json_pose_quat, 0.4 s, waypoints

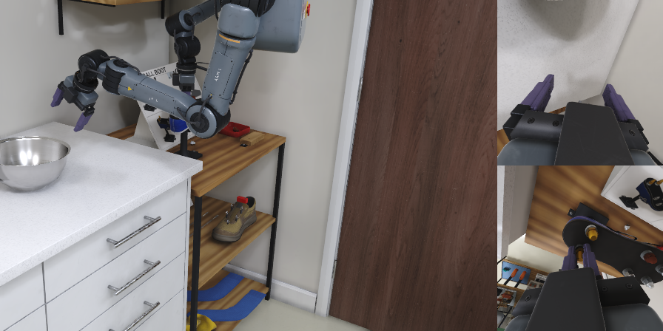R 301 -269 206, 0 0 -100, 32 -95 0, 15. L 574 62 243, 52 -22 -83, 78 -27 56, 94. Base. Camera -171 1634 787, 11 -92 -37, -99 -15 7
{"right": {"position": [0.301, -0.269, 0.206], "rotation": [0.000, 0.987, 0.160, 0.001], "gripper": 0.015}, "left": {"position": [0.574, 0.062, 0.243], "rotation": [0.250, 0.783, 0.548, 0.155], "gripper": 0.094}, "base": [0.000, 0.000, 0.000]}

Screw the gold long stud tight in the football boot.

{"right": {"position": [0.300, -0.270, 0.206], "rotation": [0.001, 0.990, -0.141, -0.003], "gripper": 0.000}, "left": {"position": [0.574, 0.061, 0.243]}}
